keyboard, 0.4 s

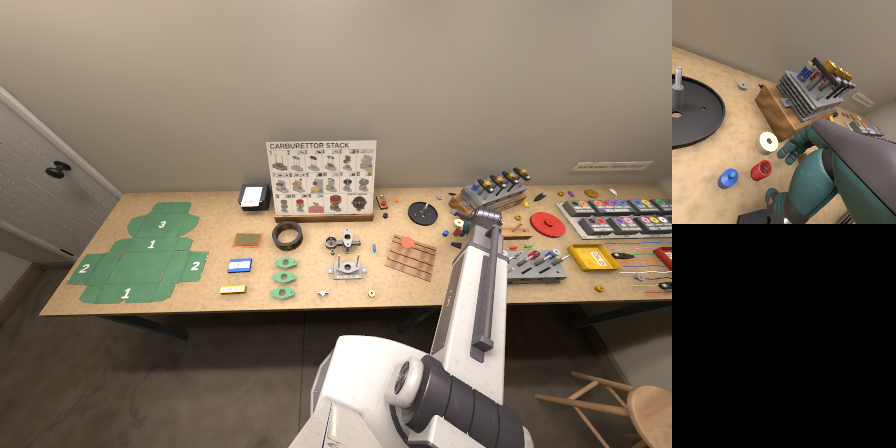R 532 771 515, -1 100 -1, 66 1 75, 41, tips 15 19 122, 23 76 123, 6 76 122, -8 31 78, -18 32 70. Base. Camera 1678, 0 82 58, 100 0 0

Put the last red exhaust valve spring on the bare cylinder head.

> a3 f4 w5
